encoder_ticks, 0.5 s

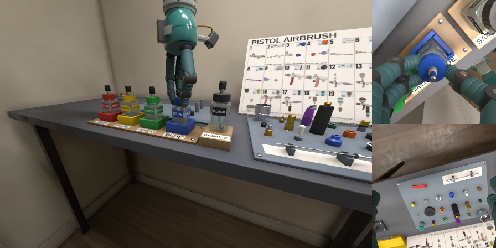R joints 147 71 -74 120 129 -98 -5, 352 -119 260, 0 0 -100, 0 100 0, 126, tips 0 -75 146, 12 74 147, -12 74 147. L joints 134 86 -97 133 -75 78 -53, 389 217 82, -1 1 -100, -57 -82 0, 23, tips 0 20 145, 12 -23 146, -12 -18 146. Torso joints 361. Base. Head 34 20. Camera 169 53 122, 77 53 -35, 56 -83 0
3718,2852,1205,3413,3513,937,1996,126,0,-75,146,12,74,147,-12,74,147,3569,3032,944,3560,1193,2937,1439,23,0,20,145,12,-23,146,-12,-18,146,361,0,0,2048,2439,2278

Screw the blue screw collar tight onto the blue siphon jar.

3719,2852,1205,3413,3514,936,1996,126,0,-75,146,12,74,147,-12,74,147,3529,3039,991,3563,1191,2954,786,8,0,-1,136,12,-5,140,-12,-2,140,360,0,0,2048,2438,2278
